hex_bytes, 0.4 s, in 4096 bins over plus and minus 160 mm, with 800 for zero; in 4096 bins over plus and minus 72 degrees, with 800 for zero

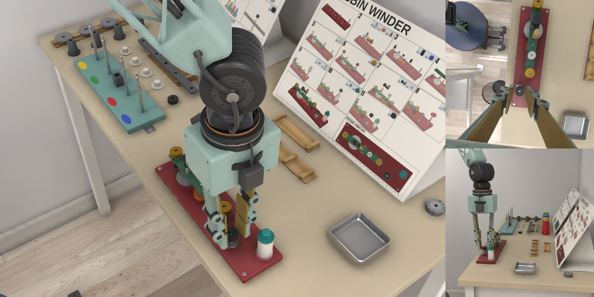R 7 712 508, 0 100 0, 85 0 53, 34. Camera 1602, -1 71 70, 100 1 0

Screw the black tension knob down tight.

800800800800800800EB0
